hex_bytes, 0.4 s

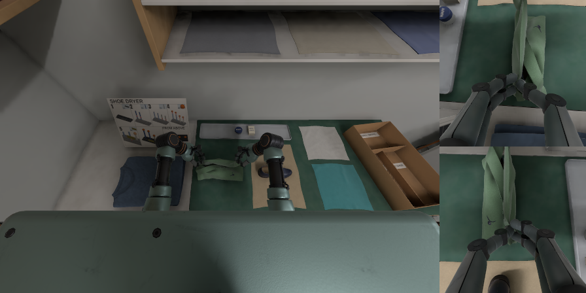R 98 707 321, -46 88 8, 0 -9 100, 0, tips 0 -6 146, 12 4 147, -12 4 147. L -97 709 328, 49 87 8, 1 8 -100, 0, tips 0 14 144, 12 0 145, -12 0 145. Base. Head 0 60. Camera 813, 0 87 49, 100 0 0

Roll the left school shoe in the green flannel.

7D664A85778F8587DAFFF8008008008008008008008008007F594B81C86883C831FFF800800800800800800800800800800800800800800
